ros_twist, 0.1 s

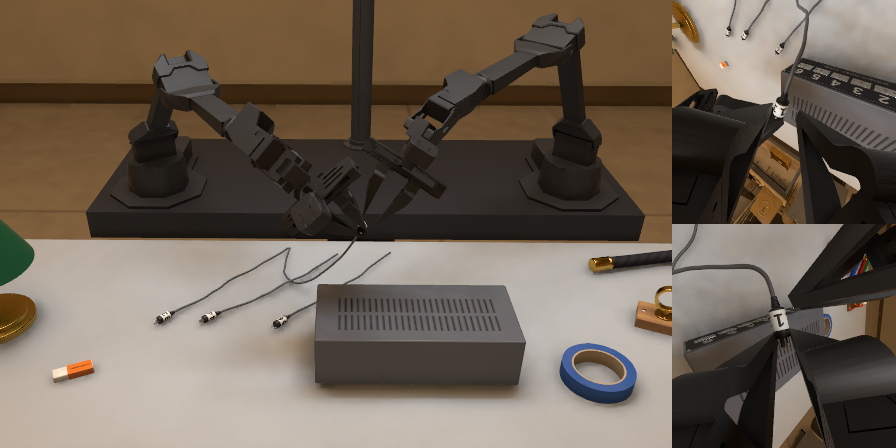R 492 -22 980, -11 69 -71, -6 71 70, 13. L 462 4 993, 35 -54 -77, 23 84 -49, 24. Camera 1416 -50 1516, -87 -1 -50, -1 100 0

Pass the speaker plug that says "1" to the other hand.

right_twist: {linear: {x: 0.000, y: 0.000, z: 0.000}, angular: {x: 0.00, y: 0.00, z: 0.00}}
right_gripper: {position: 0.008}
left_twist: {linear: {x: 0.005, y: -0.019, z: 0.000}, angular: {x: 0.01, y: -0.01, z: -0.03}}
left_gripper: {position: 0.024}
